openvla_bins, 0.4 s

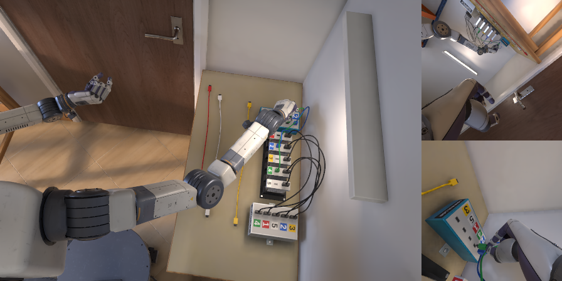R 310 -88 1257, 60 35 72, 13 -93 35, 0, tips 15 44 124, 17 53 125, 6 45 63, -10 43 56, -22 42 51. L -387 -228 1170, 46 -87 19, -88 -43 18, 11, tips 15 -28 124, 15 -65 125, 6 -44 74, -10 -40 66, -21 -39 59. Base. Camera 2000, 4 -40 -91

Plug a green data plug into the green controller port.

127 128 130 128 124 114 0 128 128 128 128 128 128 128 128 128 128 128 128 128 128 128 128 128 128 128 128 128 29 128 128 128 128 128 128 128 128 128 128 128 128 128 128 128 128 128 128
